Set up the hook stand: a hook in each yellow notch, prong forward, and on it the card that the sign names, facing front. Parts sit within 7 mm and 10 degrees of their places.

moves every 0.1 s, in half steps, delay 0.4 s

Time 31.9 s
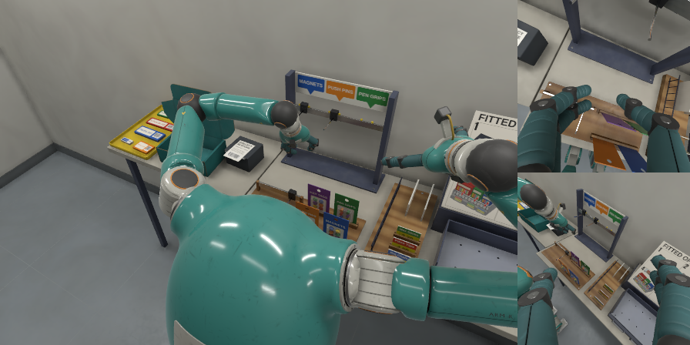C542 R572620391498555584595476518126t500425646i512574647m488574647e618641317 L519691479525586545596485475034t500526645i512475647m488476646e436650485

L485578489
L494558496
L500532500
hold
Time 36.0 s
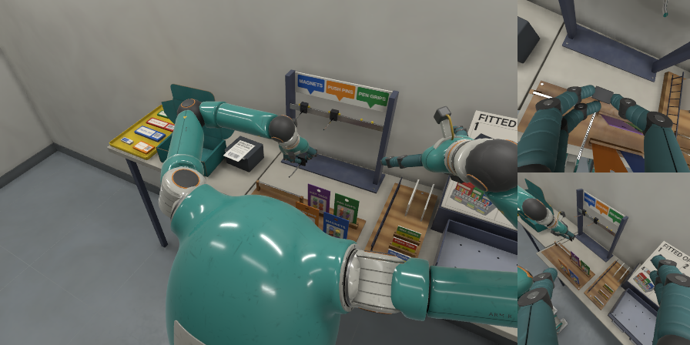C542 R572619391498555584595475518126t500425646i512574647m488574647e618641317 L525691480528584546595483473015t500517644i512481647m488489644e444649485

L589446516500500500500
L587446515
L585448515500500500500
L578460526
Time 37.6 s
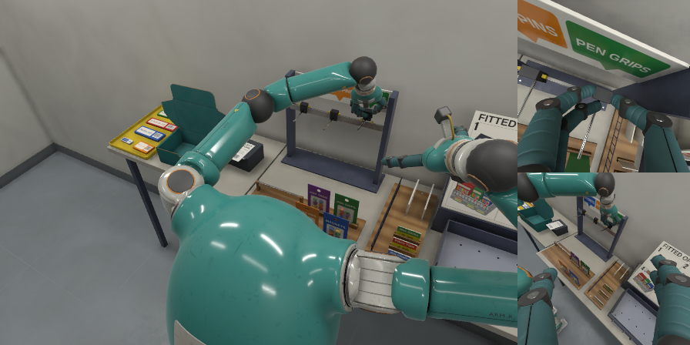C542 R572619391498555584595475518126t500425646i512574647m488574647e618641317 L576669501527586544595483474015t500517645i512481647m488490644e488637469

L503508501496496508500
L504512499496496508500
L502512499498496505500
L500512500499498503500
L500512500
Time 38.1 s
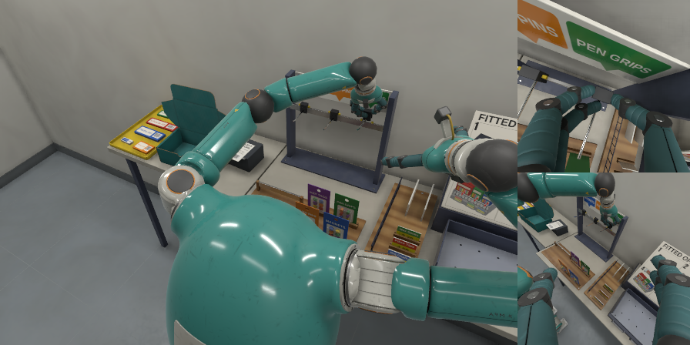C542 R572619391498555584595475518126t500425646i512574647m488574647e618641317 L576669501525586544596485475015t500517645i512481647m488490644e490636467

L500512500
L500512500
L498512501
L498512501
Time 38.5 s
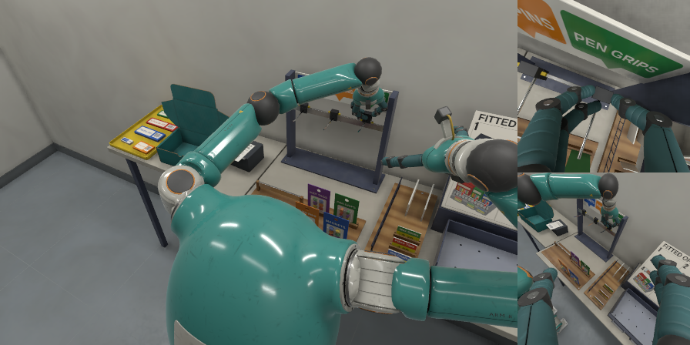C542 R572620391498555584595475518126t500425646i512574647m488574647e618641317 L577672501521588543597488477015t500517645i512481647m488490644e492637466

L500510500i500513496
hold
hold
hold
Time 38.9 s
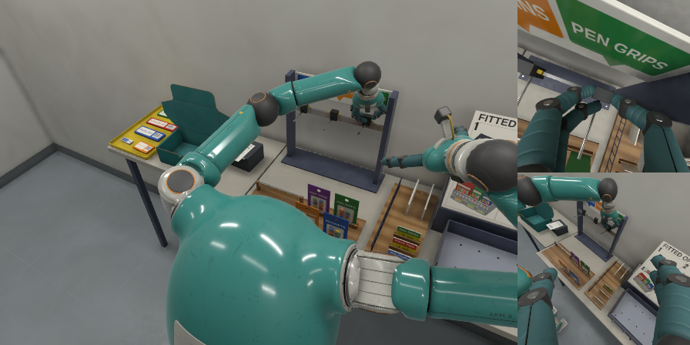C542 R572620391498555584595475518126t500425646i512574647m488574647e618641317 L576674501521588543597488477015t500517645i512481647m488490644e491638467

Lt500496499i500507498
Lt500499500i500501500
Lt500501500i500499500m500498500
Lt500503500i500497500m500497500
Lt500504499i500496499m500495500
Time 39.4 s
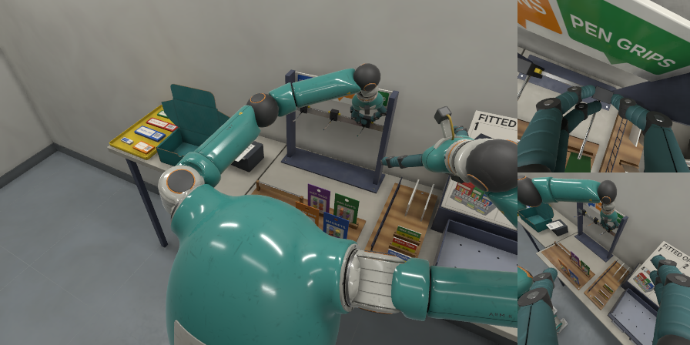C542 R572619391498555584595475518126t500425646i512574647m488574647e618641317 L576675501521588543597488477015t500518645i512481647m488490644e491639467

Lt500504500i500496500
Lt500502500i500498500m500493501
Lt500502500m500493501
L499492498t500501500m500494501
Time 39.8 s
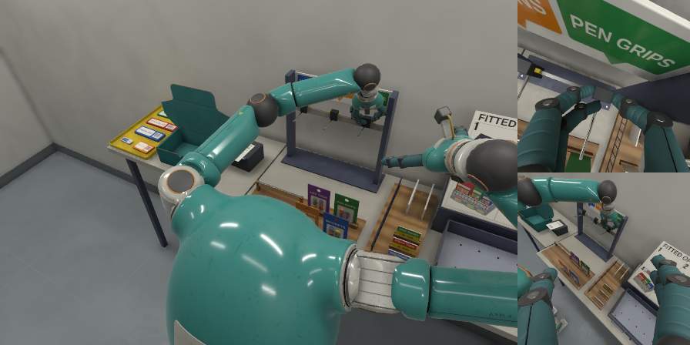C542 R572620391498555584595475518126t500425646i512574647m488574647e618641317 L576675501522588543597488477019t500520645i512479647m488488644e491639467

L496472495
L491460488501506502500t500497501i500506500m500502502
L484468474503518501500m500502502
L478486463504526500500t500496501i500506500m500503501
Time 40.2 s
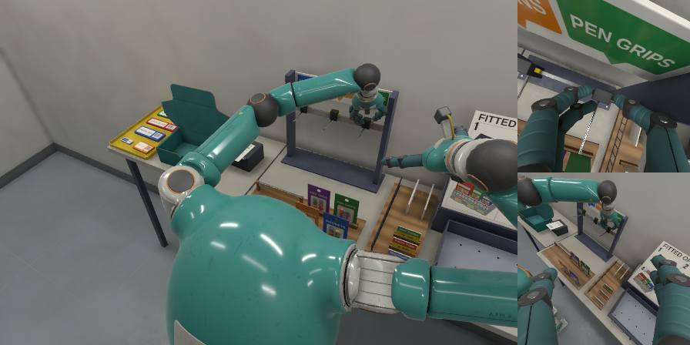C542 R572620391498555584595475518126t500425646i512574647m488574647e618641317 L577675501522588543597488477026t500523645i512476647m488482645e491639467

L471498457504532500500t500498499i500502499
L470504454504536500500t500494498i500505498m500505498
L470504454504536500500t500498499i500502499m500502499
L470504454504536500500t500495499i500504499m500504499
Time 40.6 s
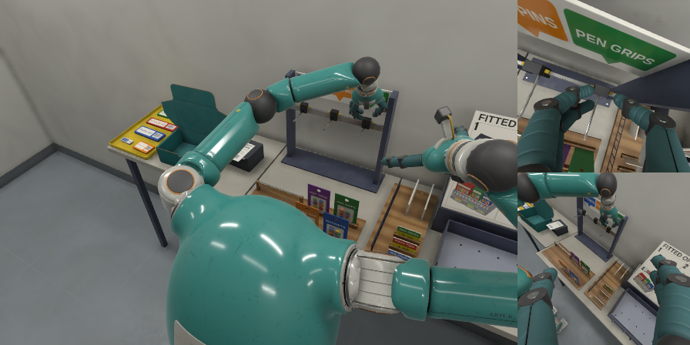C542 R572619391498555584595475518126t500425646i512574647m488574647e618641317 L575669498524587543595488471024t500522645i512480647m488481647e488636468

L470504454507536502500t500493498i500505499m500505499
L470506454507536502500t500492497i500506498m500506498
L470506454504536500500t500503501i500497501m500497501
L471508457504536500500t500506503i500495502
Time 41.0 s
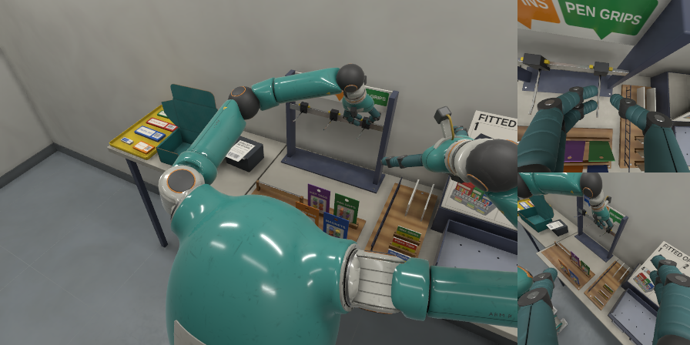C542 R572620391498555584595475518126t500425646i512574647m488574647e618641317 L569669489534586539585490448015t500517644i512485646m488484646e477637476

L475508460504536500500m500495502
L475512462505536502500
L478516463505536502500
L479520467504536500500
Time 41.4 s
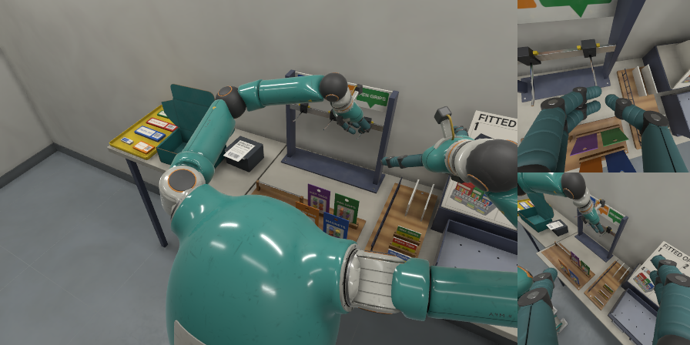C542 R572620391498555584595475518126t500425646i512574647m488574647e618641317 L563670478543584533568493427005t500511643i512489644m488488645e468639480

L481520471504536500500
L481524473504536500500
L485526476504536500500
L485530478507536502500
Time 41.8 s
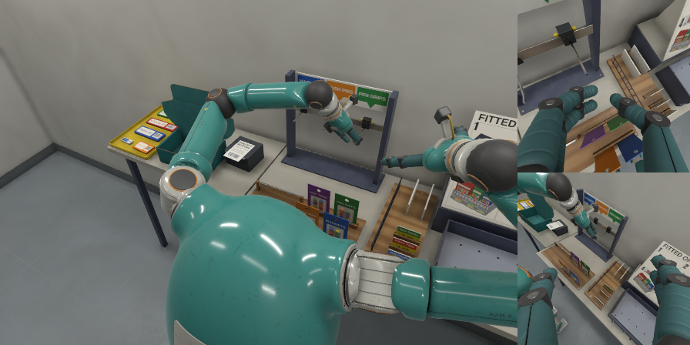C542 R572620391498555584595475518126t500425646i512574647m488574647e618641317 L557672470550583523546497411016t500517646i512484647m488484647e460642483

L486530480507536502500
L489534481504536500500
L489536483504536500500
L490536485504536500500
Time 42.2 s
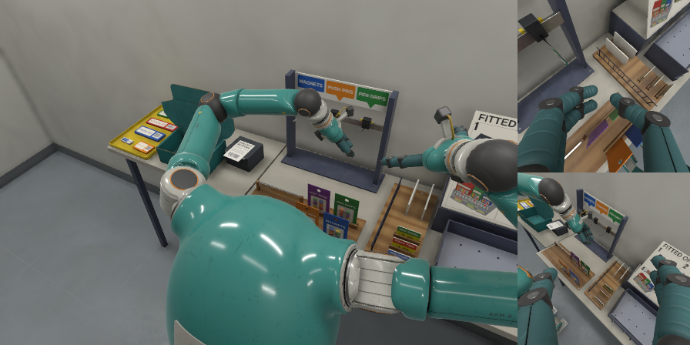C542 R572620391498555584595475518126t500425646i512574647m488574647e618641317 L554677464555582512520501402016t500517646i512484647m488484647e454646484

L490536485506536500500
L490536485506536500500
L490536485505536502500
L490538485505534502500
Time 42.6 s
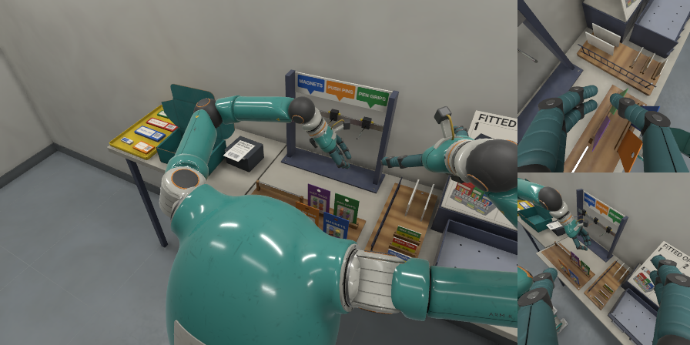C542 R572620391498555584595475518126t500425646i512574647m488574647e618641317 L551685459556583499490506401016t500517646i512484647m488484647e449653485

L492542484504534500500
L493544488504528500500
L495548493504516499500
L497540497502508499500
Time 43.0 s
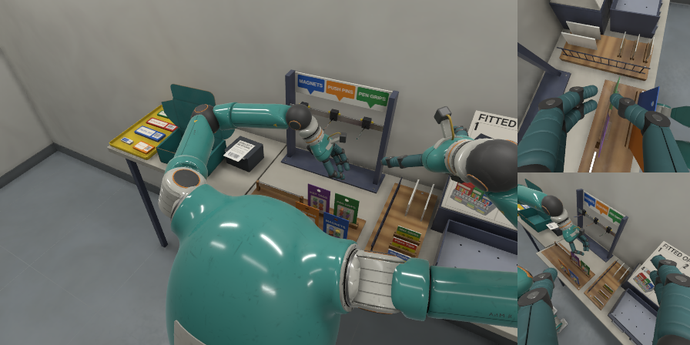C542 R572619391498555584595475518126t500425646i512574647m488574647e618641317 L549692456555583489467510406016t500517646i512484647m488484647e447657486

L499522498
hold
hold
hold
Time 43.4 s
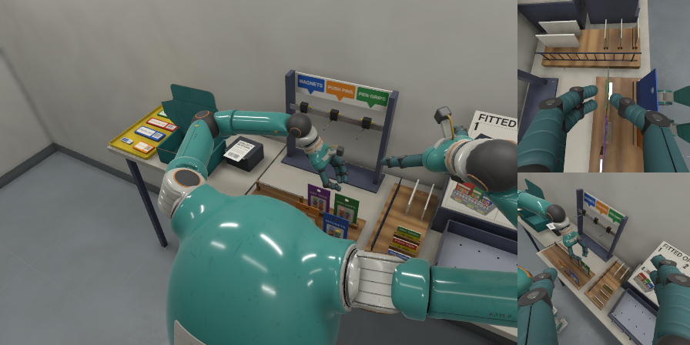C542 R572620391498555584595475518126t500425646i512574647m488574647e618641317 L547703453552583481449513415016t500517646i512484647m488484647e445664485

L500516504498498501500
L500532504
L501534502498500501500
L501528502
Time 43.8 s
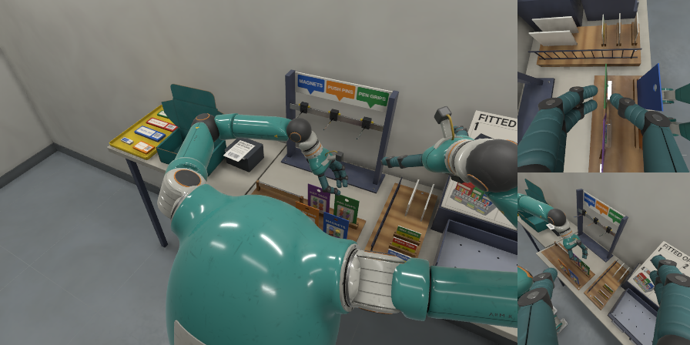C542 R572619391498555584595475518126t500425646i512574647m488574647e618641317 L547704452552584481449513415016t500517646i512484647m488484647e446664485

L500528500
L500526500
L500514500
L500504500
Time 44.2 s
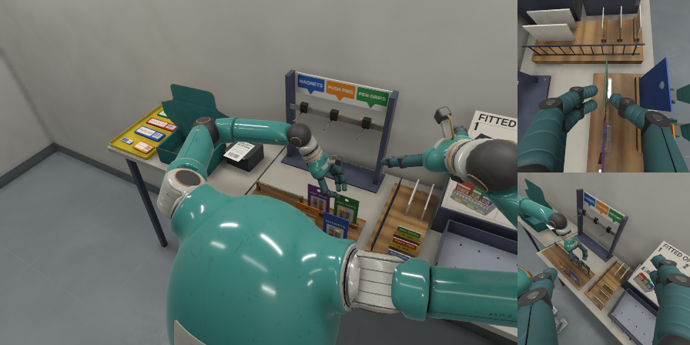C542 R572620391498555584595475518126t500425646i512574647m488574647e618641317 L547710453551584480449511415016t500517646i512484647m488484647e445667485

hold
Lt500494500i500505500m500505500
hold
Lt500494500i500505500m500505500
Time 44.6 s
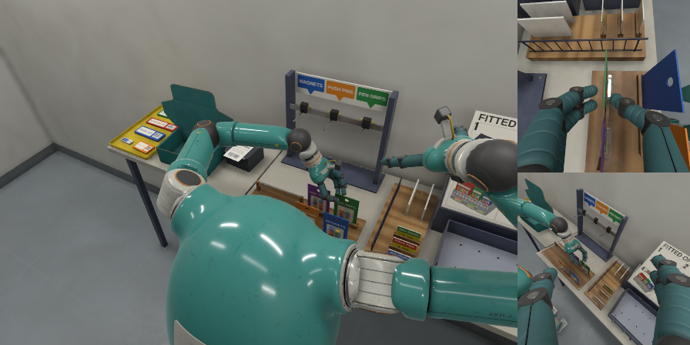C542 R572619391498555584595475518126t500425646i512574647m488574647e618641317 L547714453551583480449511415016t500517646i512484647m488484647e445670484

Lt500494500i500505500m500505500
Lt500494500i500505500m500505500
Lt500495500i500505500m500505500
Lt500499500i500501500m500506500
Lt500496497i500504498m500503498
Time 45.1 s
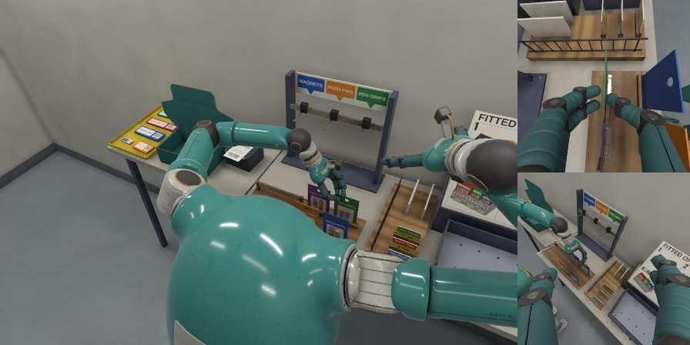C542 R572620391498555584595475518126t500425646i512574647m488574647e618641317 L547714453551584480449511415004t500510646i512489647m488489647e445670484

Lt500491496i500506497m500505497
Lt500488494i500508496m500506496
hold
L499488498i500509497m500508497
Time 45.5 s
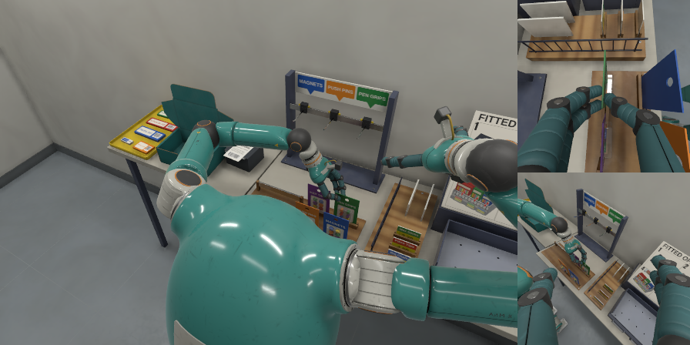C542 R572620391498555584595475518126t500425646i512574647m488574647e618641317 L547714453551584480449511415000t500508646i512491647m488493647e445670484

L499468498
L505444507
L515428522
L523416538502500499500
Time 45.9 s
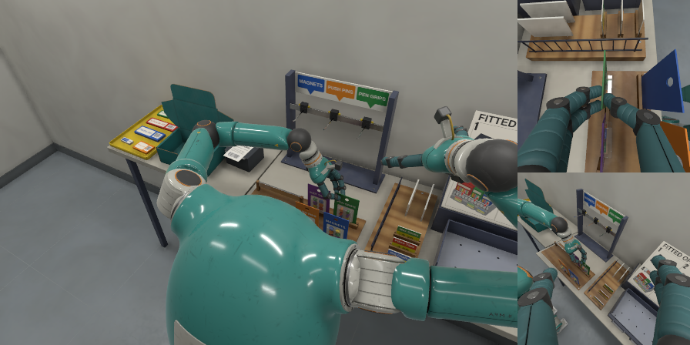C542 R572620391498555584595475518126t500425646i512574647m488574647e618641317 L547714453551584480449511415000t500506645i512492646m488492646e445670484

L526410548
L522414558501500497500
L510422571501500497500
L503438578504500499500
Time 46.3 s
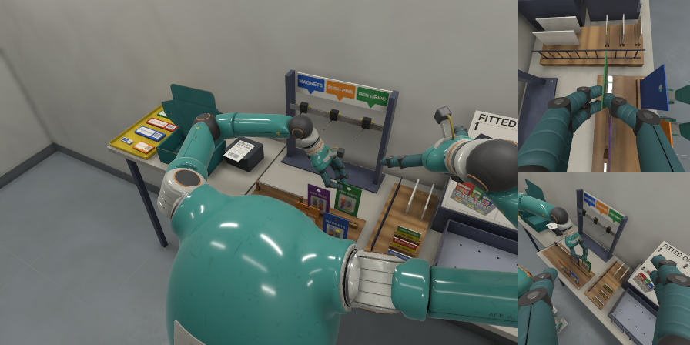C542 R572619391498555584595475518126t500425646i512574647m488574647e618641317 L550699457552584481449512415000t500507645i512492647m488492646e447662485

L508458578
L516480571502500499500
L524496557
L520502535
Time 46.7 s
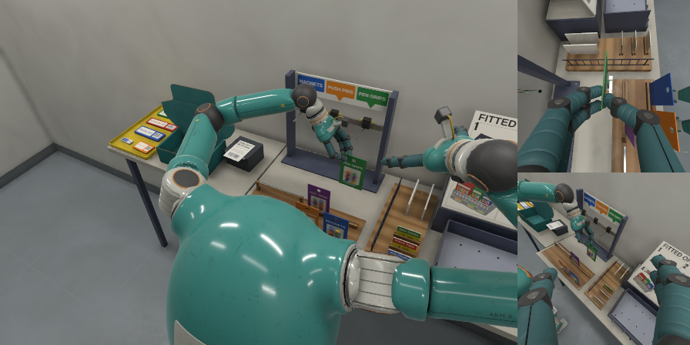C542 R572620391498555584595475518126t500425646i512574647m488574647e618641317 L553682472553583482449514415000t500507645i512492647m488492646e450654485

L510504515
hold
hold
hold
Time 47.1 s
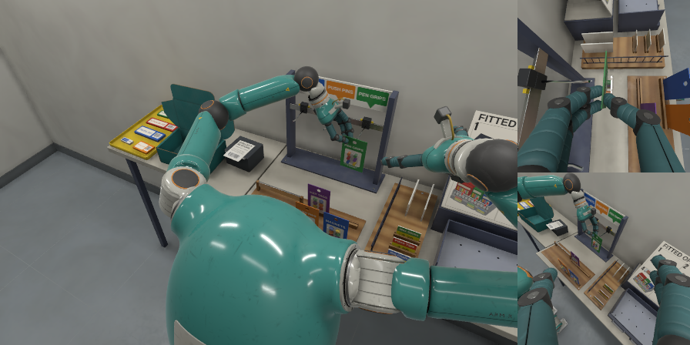C542 R572620391498555584595475518126t500425646i512574647m488574647e618641317 L557680484553583482449514415000t500507645i512492647m488492646e454653485

L503500507499496498500
L506502515498494494500
L509502518
L510504520499498498500
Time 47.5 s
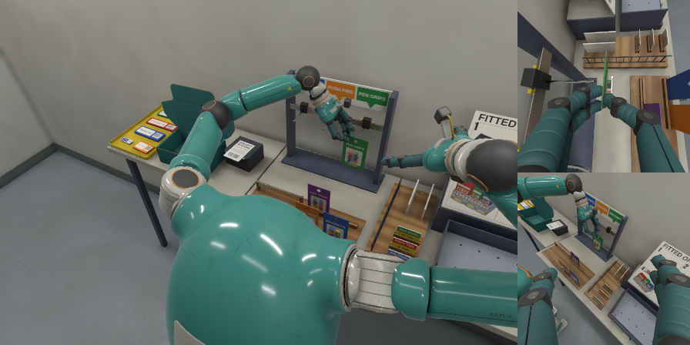C542 R572619391498555584595475518126t500425646i512574647m488574647e618641317 L557680484553583482449514415000t500507645i512492647m488492646e455653485

L515502522
L515504524
L516504526
L517504528502498499500
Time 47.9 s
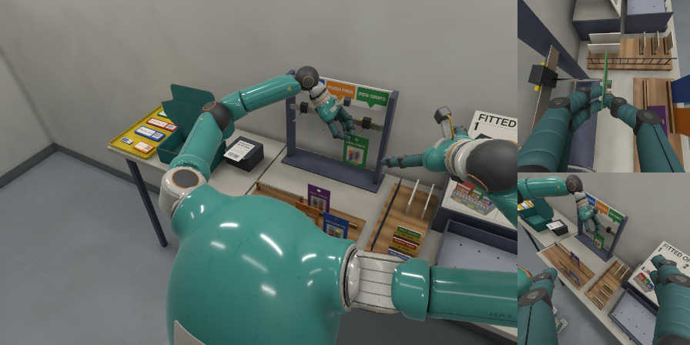C542 R572619391498555584595475518126t500425646i512574647m488574647e618641317 L559681488555582483452515414000t500507645i512492647m488492646e455654484

L515504524
L512504521
L507504512
hold
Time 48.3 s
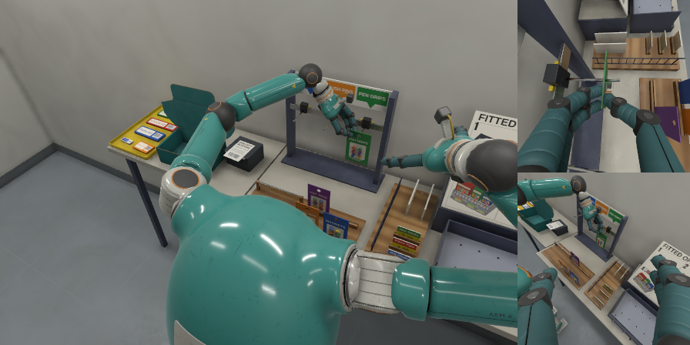C542 R572620391498555584595475518126t500425646i512574647m488574647e618641317 L562682493555582483452515414000t500507645i512492647m488492647e459654484

L500500500
Li500509496
Lt500493497i500507497m500506498
Lt500497499i500502499m500502499
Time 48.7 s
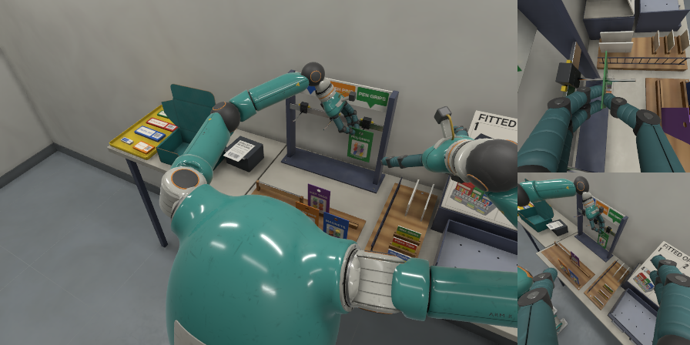C542 R572620391498555584595475518126t500425646i512574647m488574647e618641317 L564683496556582484453516413000t500507645i512492647m488492646e462654483

Lt500501500i500499500m500499500
Lt500502500i500498500m500498500
Lt500503500i500497500m500497500
Lt500504500i500496500m500496500
Lt500508500i500494500m500494500
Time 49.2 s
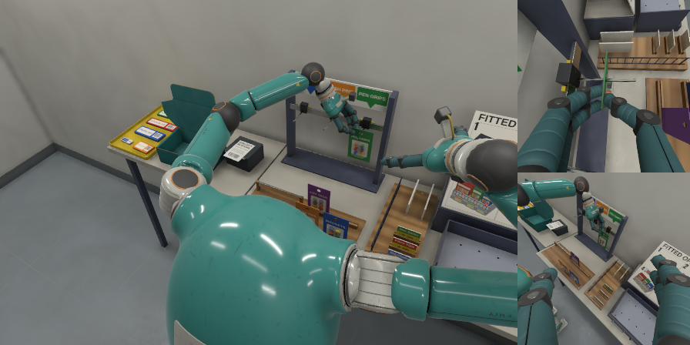C542 R572620391498555584595475518126t500425646i512574647m488574647e618641317 L564682496556582484453516413000t500507646i512492647m488492647e462654483

hold
hold
hold
L500496500
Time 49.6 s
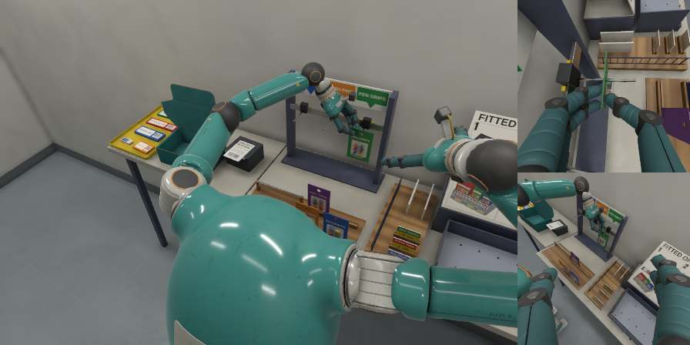C542 R572620391498555584595475518126t500425646i512574647m488574647e618641317 L564682496556581484453516413004t500510646i512489647m488489647e462654483

L499480498
L499460496m500499500
L495450493
L486450486
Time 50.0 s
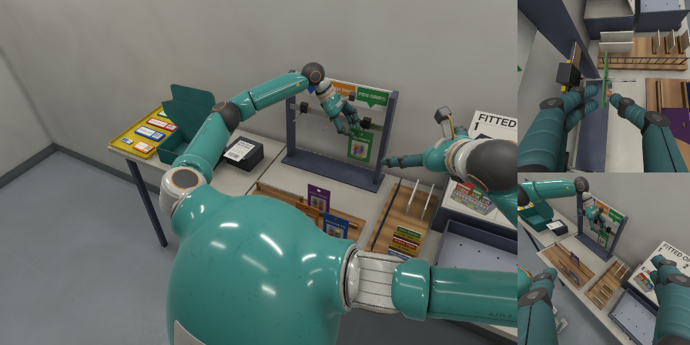C542 R572620391498555584595475518126t500425646i512574647m488574647e618641317 L564682496556582484453516413015t500517646i512484647m488485647e462654483

L465468464499502503500
L442486443500502504500
L430500432500502504500e423496512
L427504429500502504500
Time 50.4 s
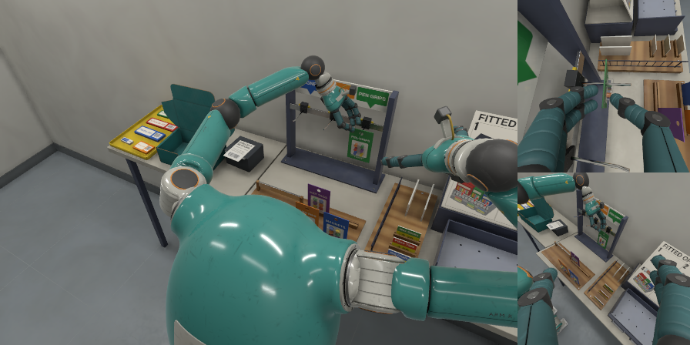C542 R572619391498555584595475518126t500425646i512574647m488574647e618641317 L563675496556581484453516413016t500517646i512484647m488484647e463650483

L428514427500502504500
L430524428500502504500
L434536431500502504500
L437546434
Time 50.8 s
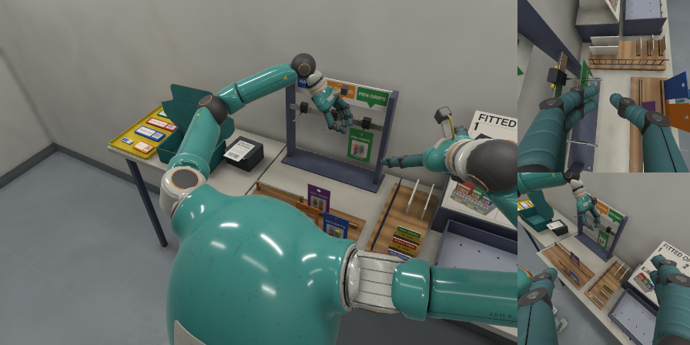C542 R572620391498555584595475518126t500425646i512574647m488574647e618641317 L553671485554583484452515414016t500517646i512484647m488484647e451648485

L439554435499502503500
L440558437500502504500
L443560438500502504500
L445560439
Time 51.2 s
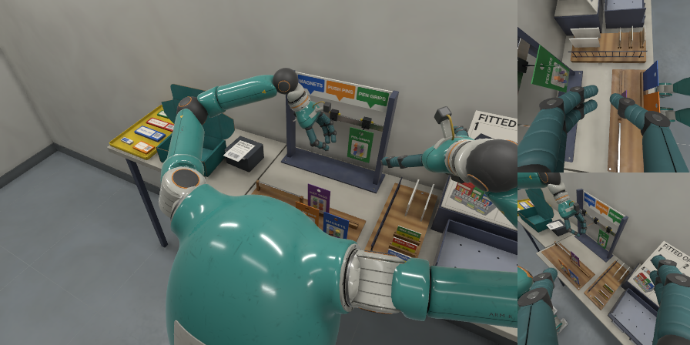C542 R572620391498555584595476518126t500425646i512574647m488574647e618641317 L536677468551584484450514414016t500517646i512484647m488484647e433650485

L447560443499502503500e458514490
L451560450e462514489
L471556468499502503500
L489548487
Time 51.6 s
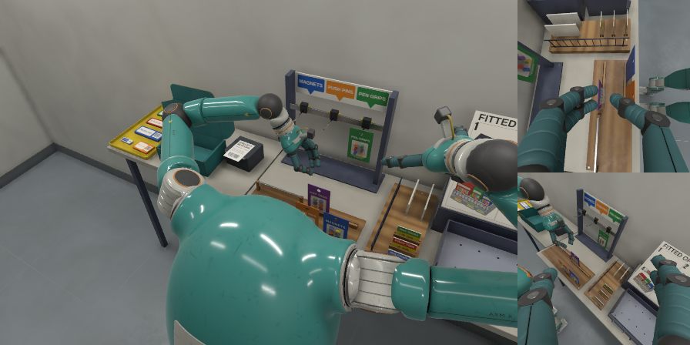C542 R572620391498555584595475518126t500425646i512574647m488574647e618641317 L525688456550585484450513415016t500517646i512484647m488484647e425653484

L499530498
hold
hold
L500500500
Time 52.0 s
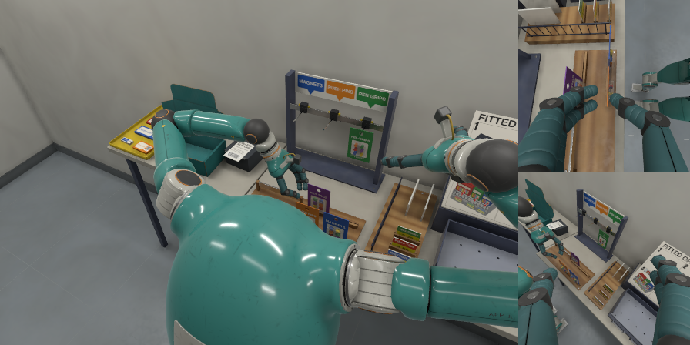C542 R572619391499555584595475518126t500425646i512574647m488574647e618641317 L515702446548586483448512415016t500517646i512484647m488484647e417658482

L500504500
L501516502
L501530502500498500500
L501534502
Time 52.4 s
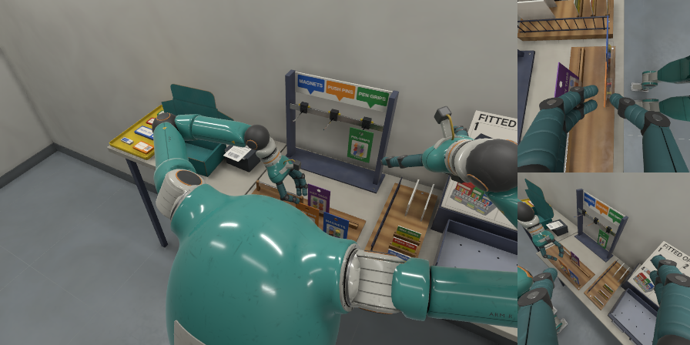C542 R572619391498555584595475518126t500425646i512574647m488574647e618641317 L515704446548586483448512415016t500517646i512484647m488484647e417659482

L500530500
L500526500
L500524500
L500516500
